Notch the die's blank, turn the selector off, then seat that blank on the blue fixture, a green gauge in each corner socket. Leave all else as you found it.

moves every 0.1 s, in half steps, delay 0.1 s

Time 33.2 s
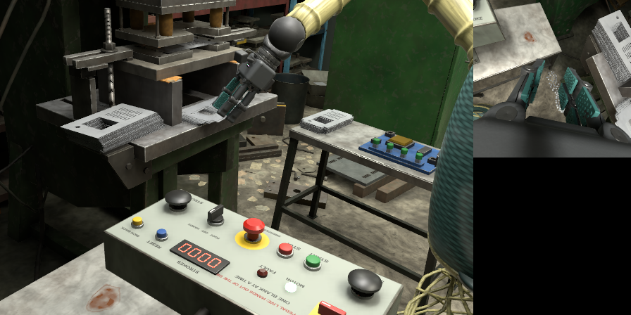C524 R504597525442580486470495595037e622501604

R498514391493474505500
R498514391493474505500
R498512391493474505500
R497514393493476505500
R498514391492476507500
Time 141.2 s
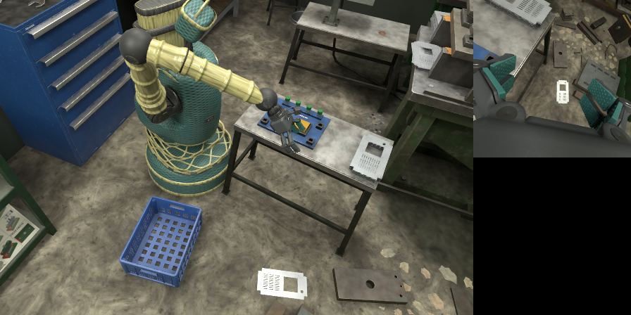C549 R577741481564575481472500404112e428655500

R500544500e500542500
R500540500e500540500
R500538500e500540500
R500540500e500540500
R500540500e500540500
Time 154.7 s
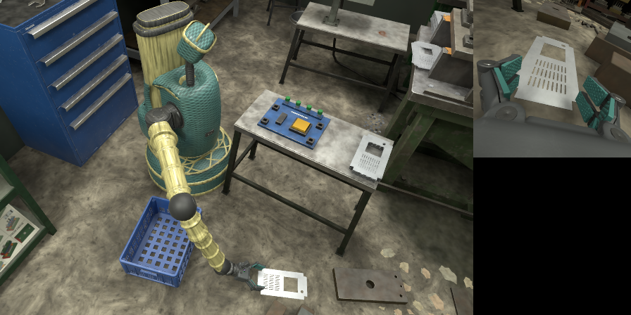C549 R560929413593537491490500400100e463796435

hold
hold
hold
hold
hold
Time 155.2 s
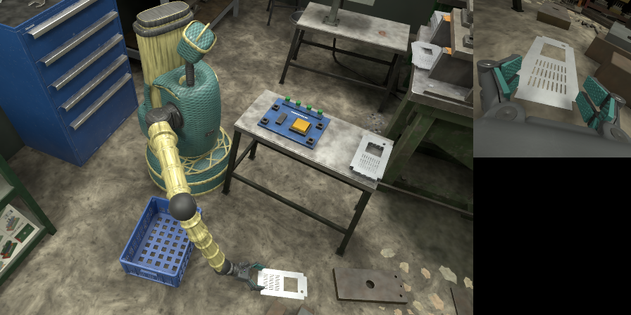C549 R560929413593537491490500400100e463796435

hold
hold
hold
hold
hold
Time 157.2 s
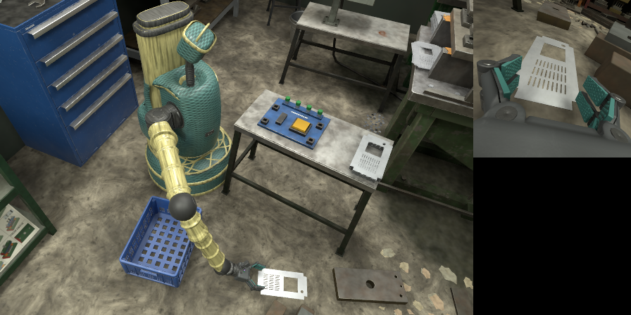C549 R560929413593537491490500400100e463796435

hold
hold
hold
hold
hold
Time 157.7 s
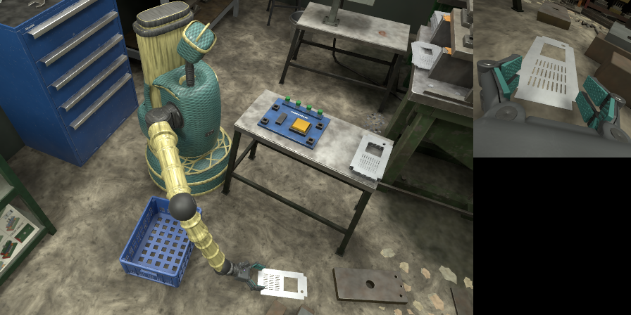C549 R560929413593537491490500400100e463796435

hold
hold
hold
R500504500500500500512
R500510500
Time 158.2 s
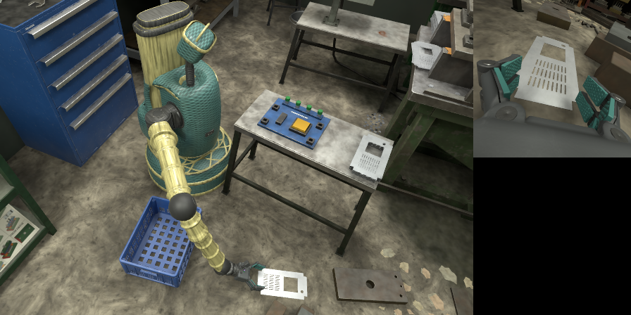C549 R560929413593537491490500400100e463796435

R499512502
R499512502
R499512502
R499510502
R500508500
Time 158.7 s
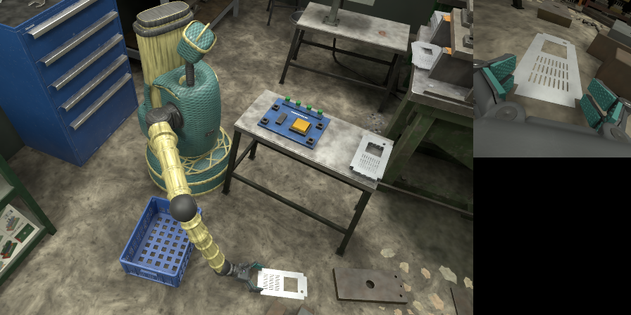C549 R560932413593537491490500400112e464799435

R500508500
R500506500
hold
hold
hold
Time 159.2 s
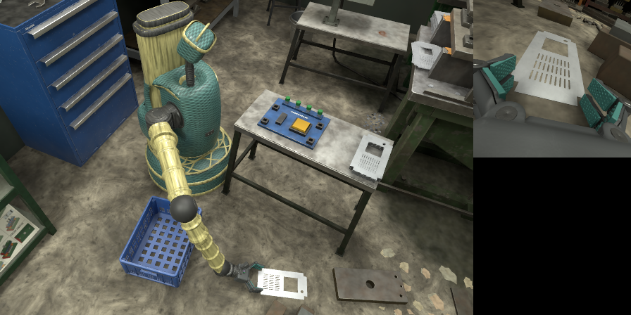C549 R560933413593537491490500400112e464800435

hold
hold
hold
hold
hold
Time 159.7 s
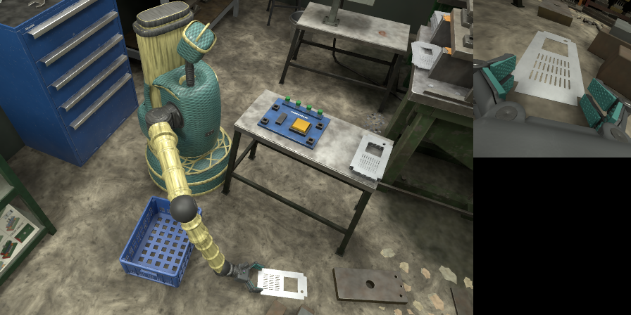C549 R560933413593537491490500400112e464800435

hold
hold
hold
hold
hold
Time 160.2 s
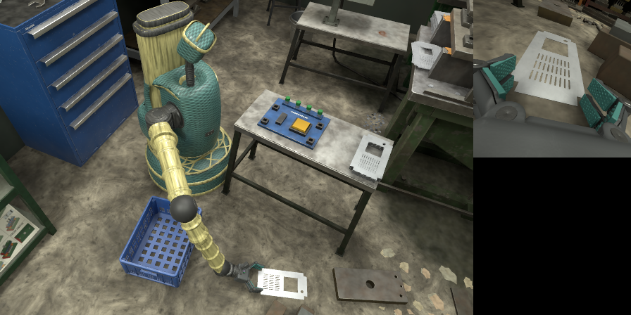C549 R560933413593537491490500400112e464800435

hold
R498502499500500503490
R498502499500500503490
R500502500500500500490
R503504500500500500490
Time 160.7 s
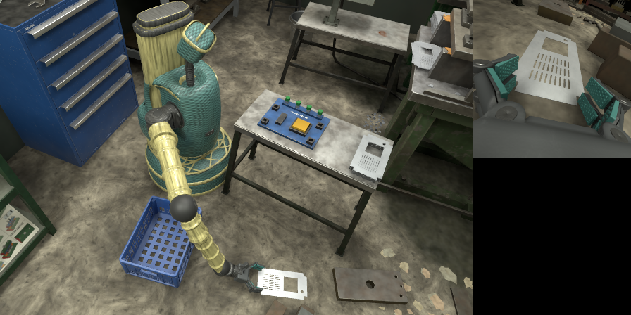C549 R560933413592538491490500400104e464800435

R500504500500500500500
hold
hold
hold
hold
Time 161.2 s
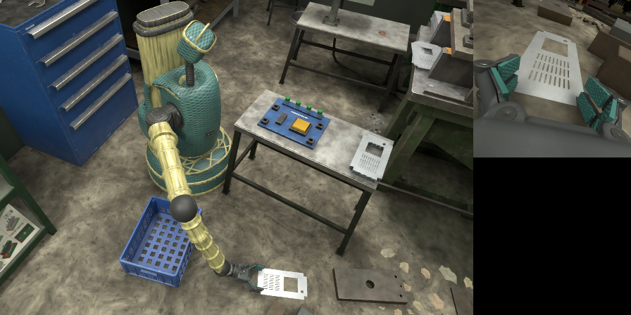C549 R560933413592537491490500400104e464800435

hold
hold
hold
hold
hold
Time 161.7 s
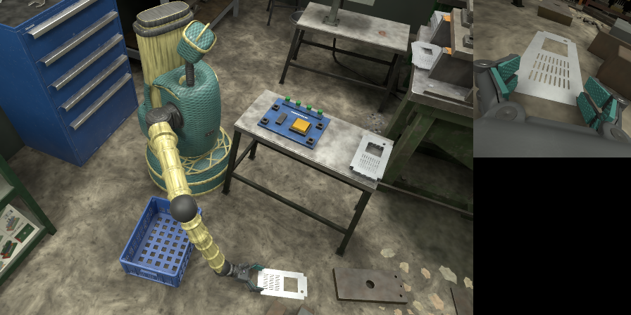C549 R560933413592537491490500400104e464800435

hold
hold
hold
hold
hold
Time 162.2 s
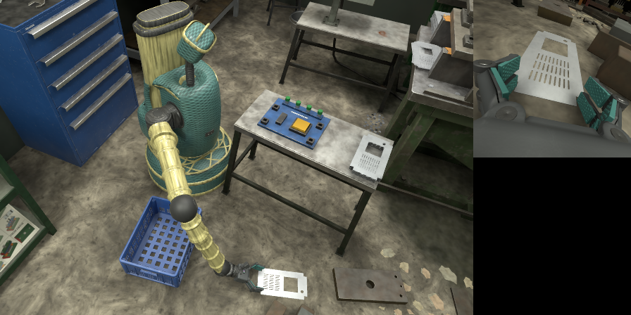C549 R560933413592537491490500400104e464800435

hold
hold
hold
hold
hold
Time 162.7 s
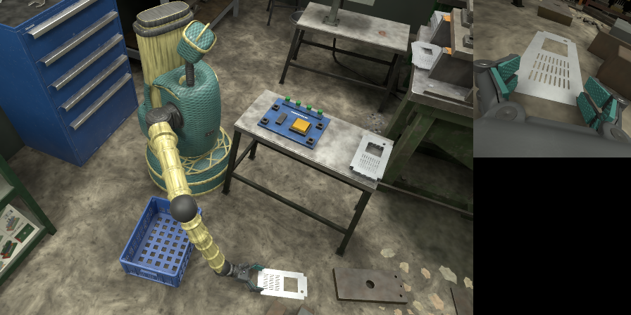C549 R560933413592537491490500400104e464800435

hold
hold
hold
hold
hold
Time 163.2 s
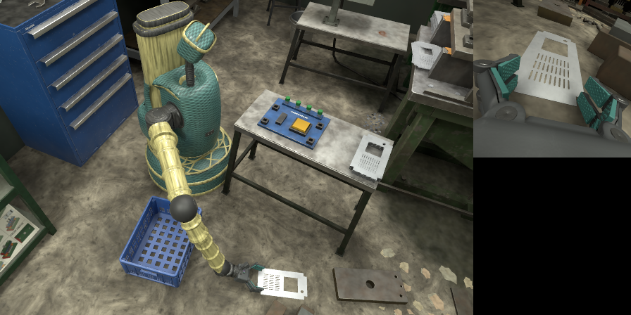C549 R560933413592537491490500400104e464800435

hold
hold
hold
hold
hold
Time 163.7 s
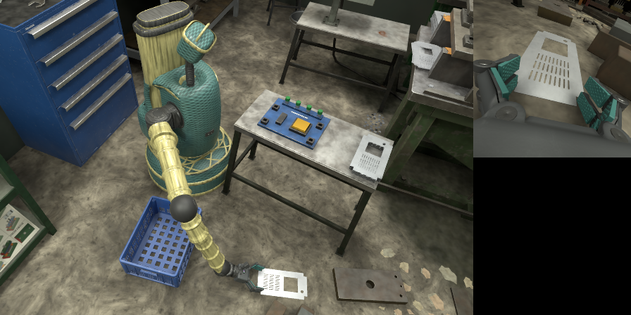C549 R560933413592537491490500400104e464800435

hold
hold
R500502500
hold
R500500500
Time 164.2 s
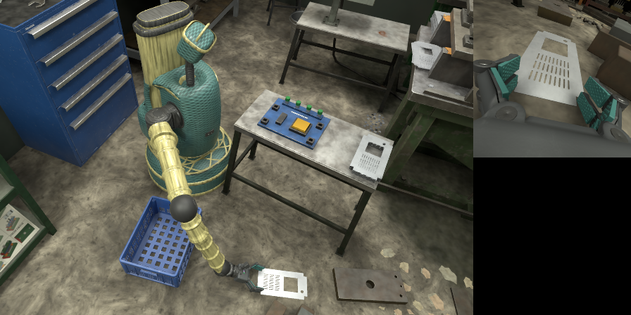C549 R560933413592537491490500400104e464800435

hold
hold
R500498500
hold
R500496500
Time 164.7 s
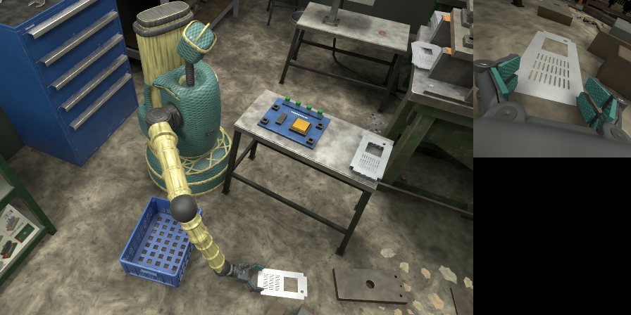C549 R560933413592537491490500400104e464800435

hold
R500496500
R500496500
hold
hold
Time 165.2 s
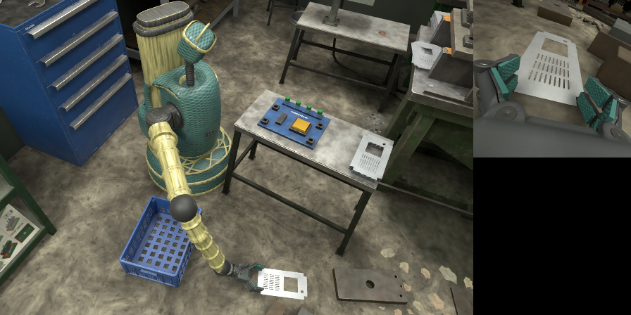C549 R560932413592537491490500400104e464799435

hold
hold
hold
hold
hold
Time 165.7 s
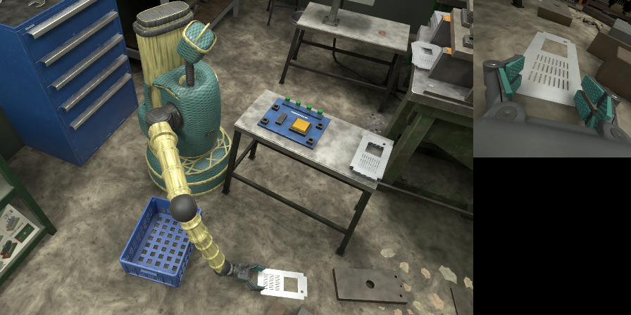C549 R560932413592537491490500400094e464799435

hold
hold
hold
hold
hold
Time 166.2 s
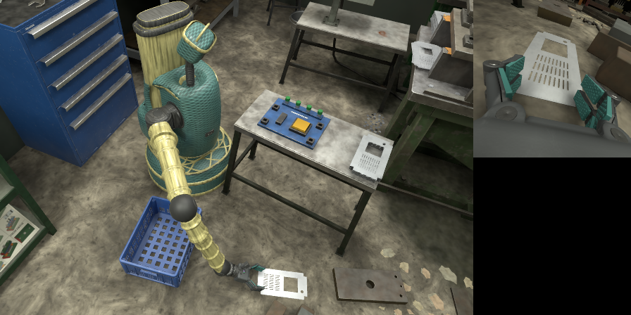C549 R560932413592537491490500400094e464799435

R503486500500500500460
R508476499500500500460
R530480497500500500460
R554494497500500500467
R572498494
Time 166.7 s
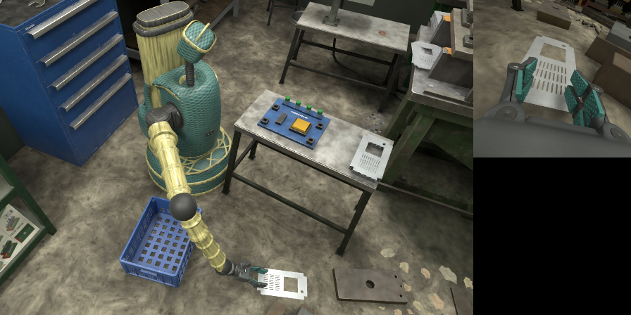C549 R563929413592537491490500400053e464797435

R576500492
R579502495e551520524
R578500494e553522525
R569498494
R552502495
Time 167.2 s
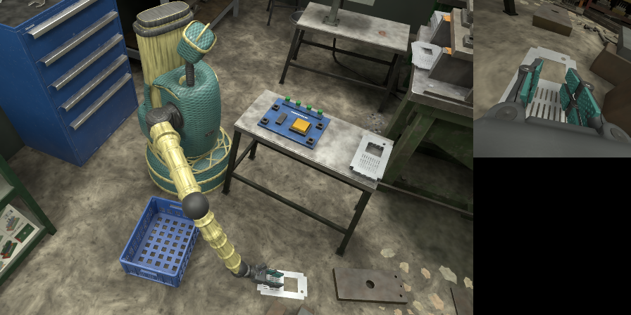C549 R584929411592537492491500400041e477802441

R532506496
R514512499
R503514500
R500510500
R500504500
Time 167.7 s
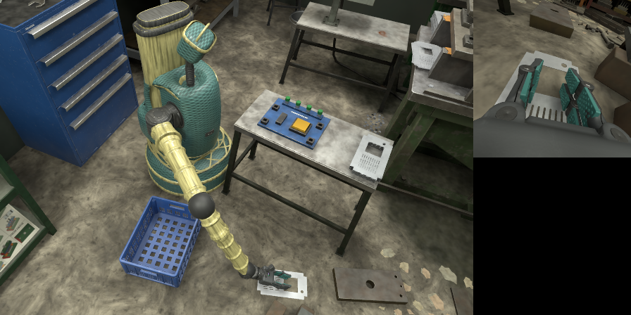C549 R591932410592537491490500400041e482807443

hold
hold
hold
hold
hold
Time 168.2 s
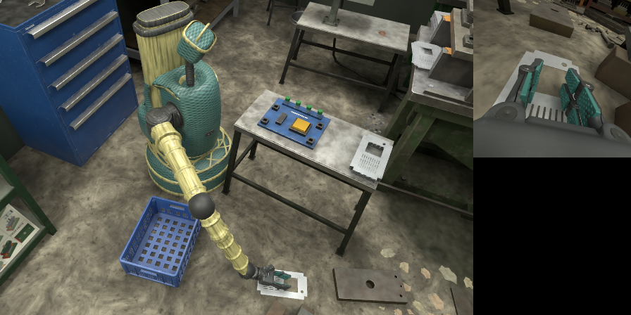C549 R591932410592537491490500400041e482807443

hold
hold
hold
hold
hold
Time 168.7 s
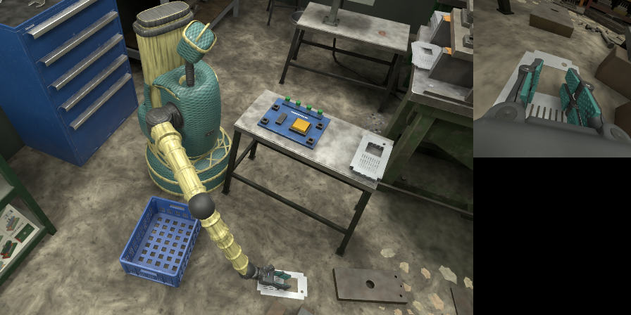C549 R591932410592537491490500400041e482807443

hold
hold
hold
hold
R500502500500500500515
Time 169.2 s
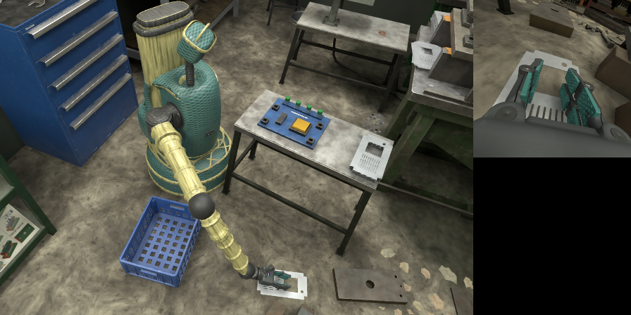C549 R591932410592537491490500400041e482807443

hold
hold
R500502500
hold
hold
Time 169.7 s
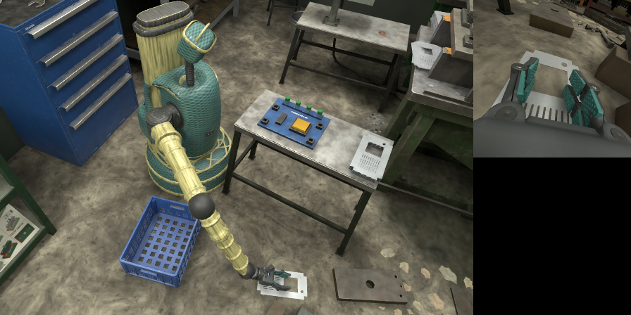C549 R591932410593537491490500400056e482808443

hold
hold
hold
hold
hold
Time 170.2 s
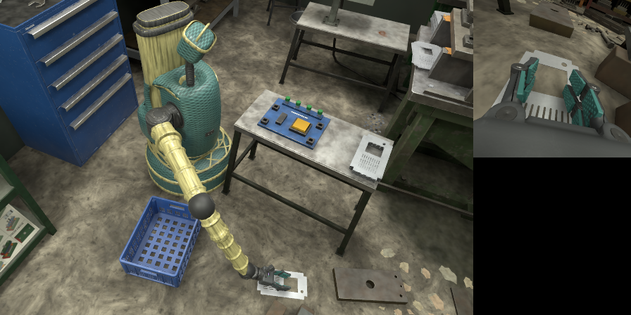C549 R591932410593537491490500400056e482808443

hold
hold
hold
hold
hold
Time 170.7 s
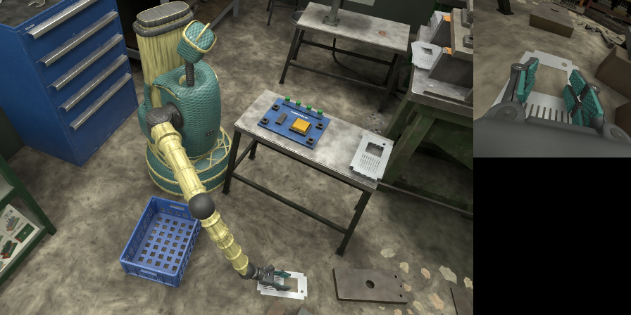C549 R591932410593537491490500400056e482808443

hold
hold
hold
hold
hold
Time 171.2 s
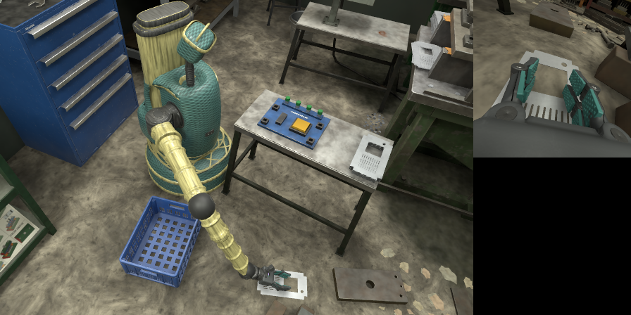C549 R591932410593537491490500400056e482808443

hold
hold
hold
hold
hold
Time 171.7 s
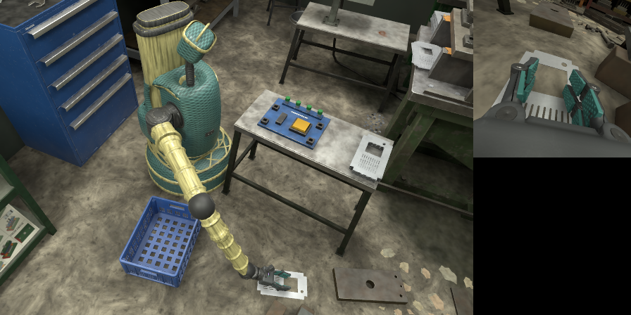C549 R591932410593537491490500400056e482808443

hold
hold
hold
hold
hold
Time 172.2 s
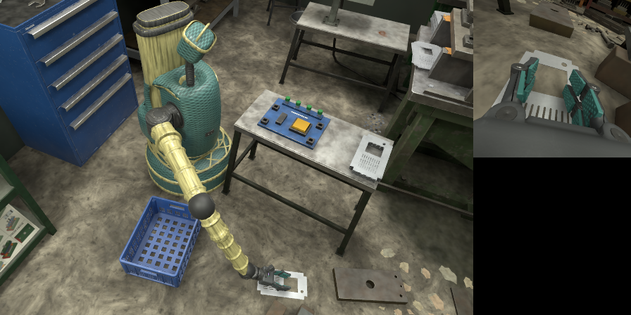C549 R591932410593537491490500400056e482808443

hold
hold
hold
hold
hold
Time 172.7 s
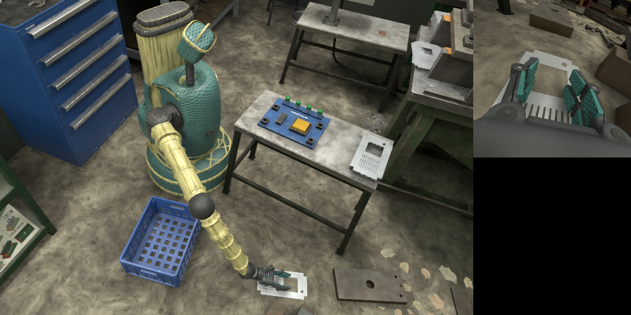C549 R591932410593537491490500400056e482808443

hold
hold
hold
hold
R500502500499500502519
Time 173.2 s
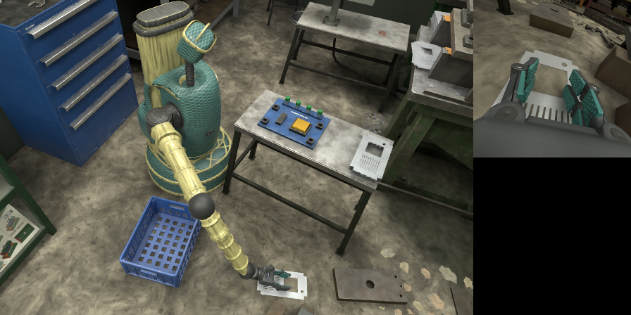C549 R591932410593537491490500400056e482808443

R500504500
hold
hold
hold
hold
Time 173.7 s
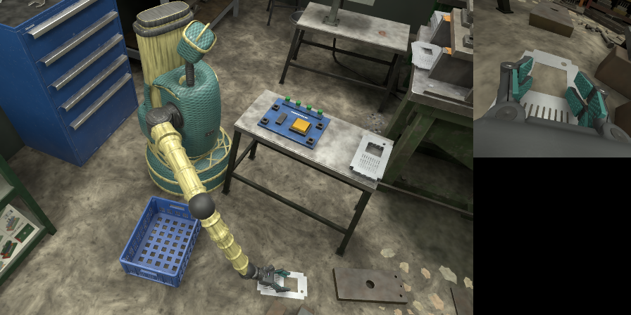C549 R591932410592537491490500400072e482808443

hold
hold
hold
hold
hold
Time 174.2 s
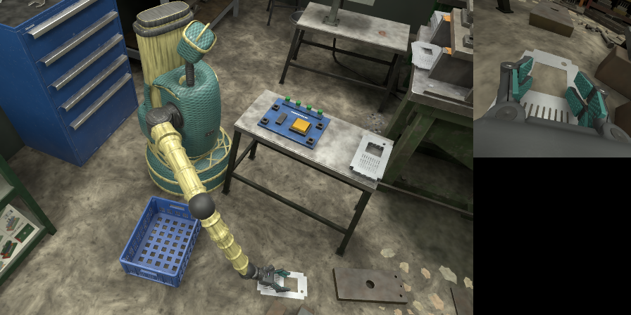C549 R591932410592537491490500400072e482808443

hold
hold
hold
hold
hold
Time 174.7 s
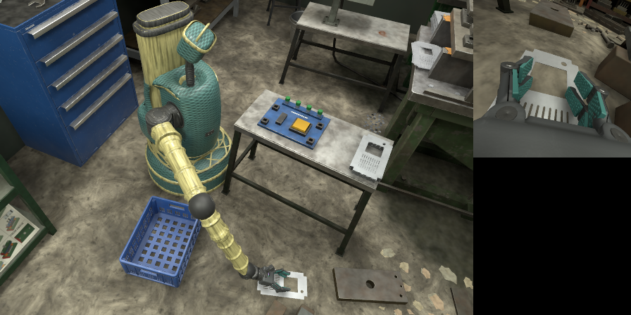C549 R591932410592537491490499400072e482808443

hold
hold
hold
hold
hold
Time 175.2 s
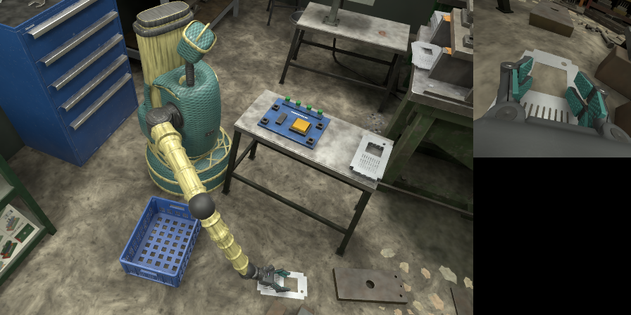C549 R591932410592537491490499400072e482808443

hold
hold
hold
hold
hold
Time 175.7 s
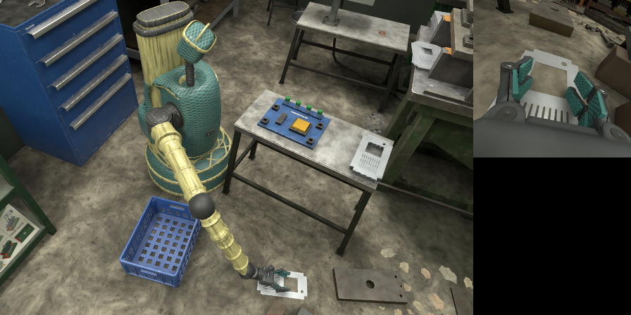C549 R591932410592537491490499400072e482808443

hold
hold
hold
hold
hold
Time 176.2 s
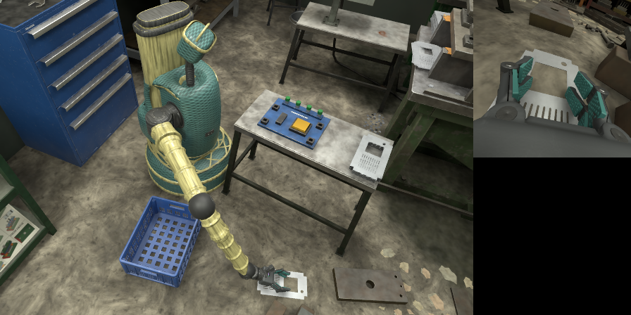C549 R591932410592537491490499400072e482808444

hold
hold
hold
hold
hold
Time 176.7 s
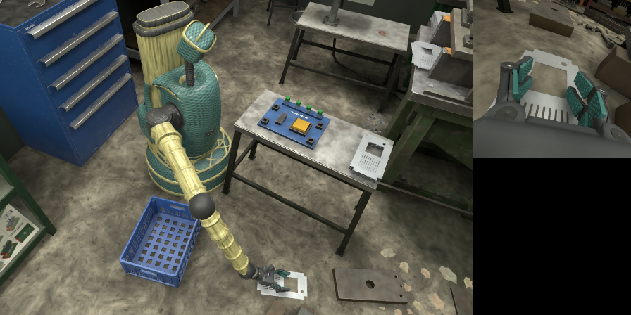C549 R591932410592537491490499400072e482808444

hold
hold
hold
hold
R500500503
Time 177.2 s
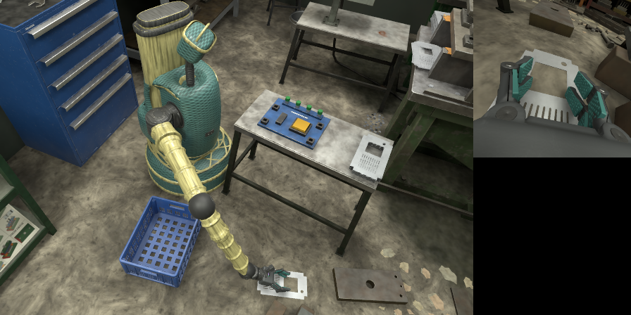C549 R591932410592537491490499400072e482808444

R500498503
hold
R500496500
hold
R500494500
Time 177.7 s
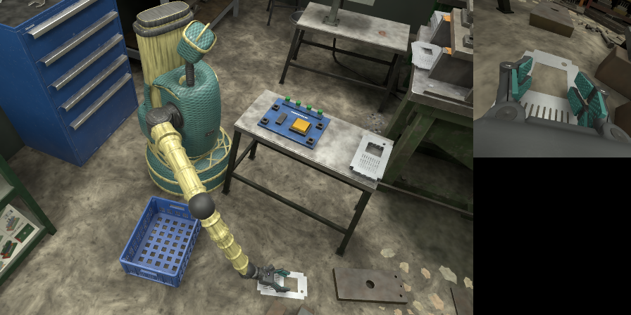C549 R591932410592537491490500400074e482807443

R502494501
hold
R500498500
hold
hold
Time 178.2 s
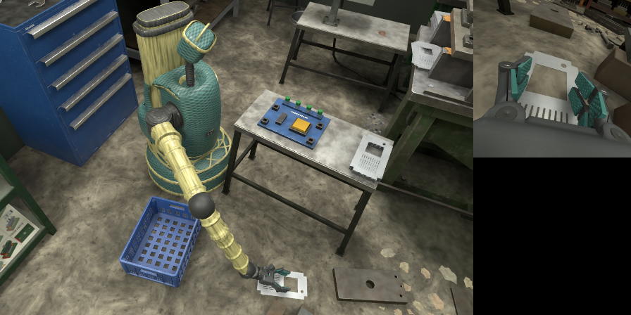C549 R592931410592537491490500400075e482806443

hold
hold
hold
hold
hold
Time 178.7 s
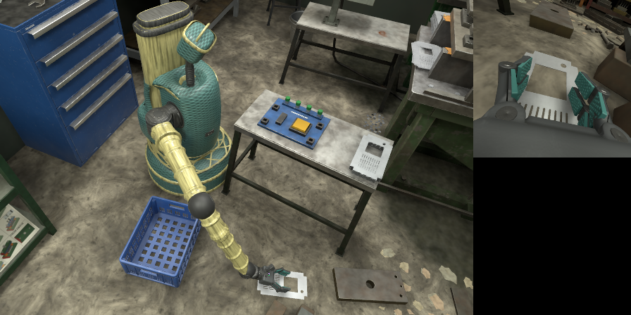C549 R591931410592537491490500400075e482806443

hold
hold
hold
hold
hold
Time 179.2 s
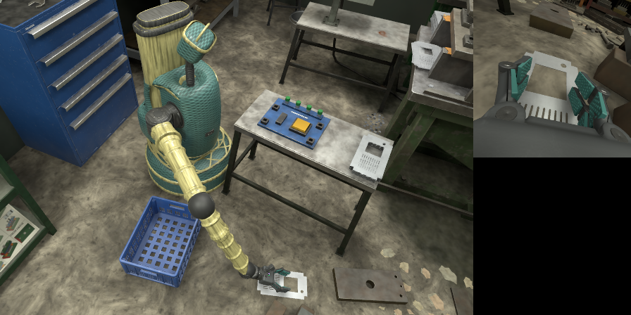C549 R591931410592537491490500400075e482806443

hold
hold
hold
hold
hold
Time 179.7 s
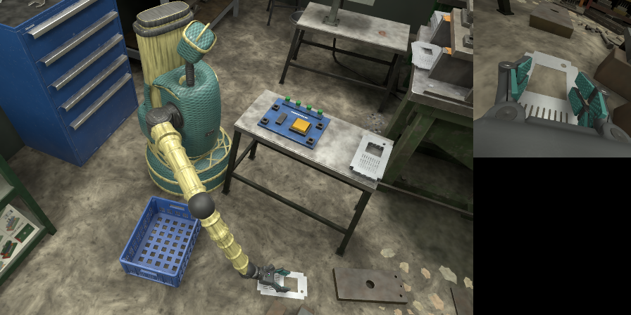C549 R591931410592537491490500400075e482806443

hold
hold
hold
hold
hold
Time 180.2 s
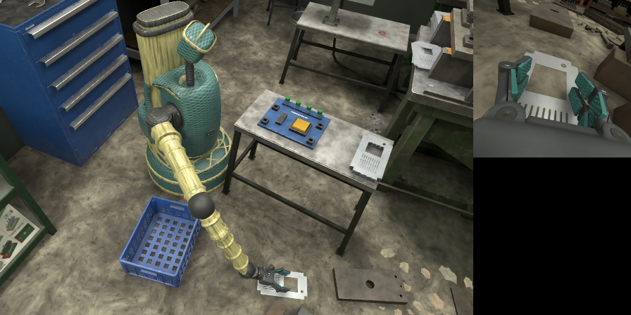C549 R591931410592537491490500400075e482806443

hold
hold
hold
hold
hold
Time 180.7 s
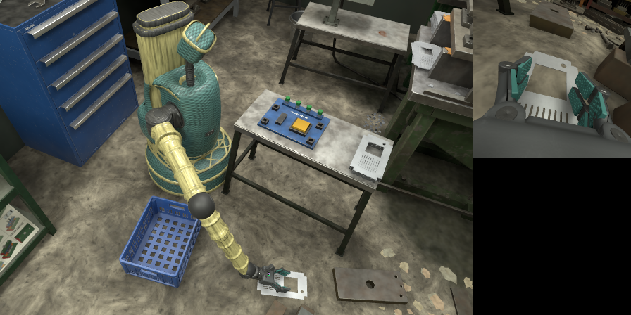C549 R591931410592537491490500400075e482806443

hold
hold
hold
hold
hold
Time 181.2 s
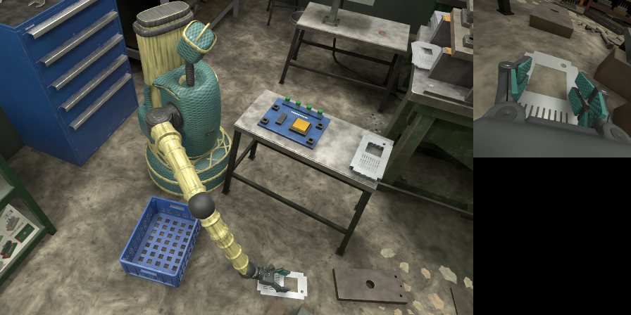C549 R591931410592537491490500400075e482806443

hold
hold
hold
hold
hold
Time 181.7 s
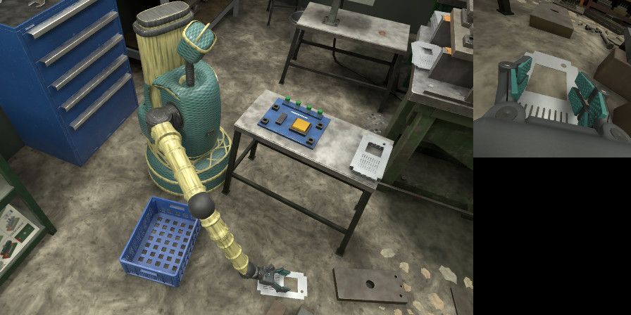C549 R591931410592537491490500400075e482806443

hold
hold
hold
hold
hold
